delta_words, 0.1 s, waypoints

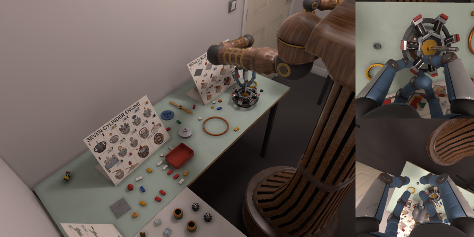R 651 849 1390, 0 100 0, -90 0 -44, 43, tips 0 -32 179, 32 0 179, 0 31 179, -32 0 179. L 357 1081 1404, -3 95 -31, -10 -31 -94, 0, tips 0 42 179, 21 0 181, 0 26 113, -20 0 180. Base. Camera 1965, -6 70 72, 100 9 0

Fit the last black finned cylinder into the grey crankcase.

R away 1 ccw 1 close 1t500499500i500500500m500500500r500500500 L down 9 tipaway 0t500500500i490500496m500500499r510500496 B500500500
